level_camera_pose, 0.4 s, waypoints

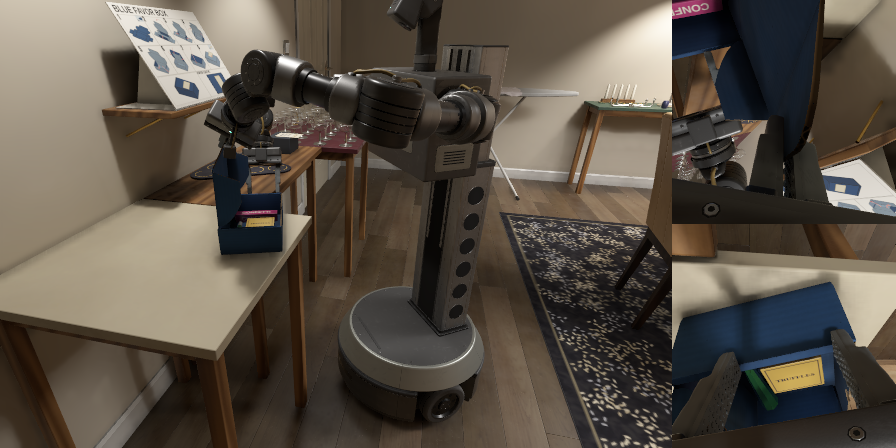R -211 402 1085, 5 89 -46, 99 0 10, 70. L -265 228 928, -44 60 67, -85 -52 -9, 4. Base. Camera 1242, 0 43 90, 100 -1 0
R447600521505589454599500510070 L434557482456560567415448491004 B500500500

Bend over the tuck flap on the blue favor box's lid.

R447604522504590457599500511070 L435559482442548566431428493001
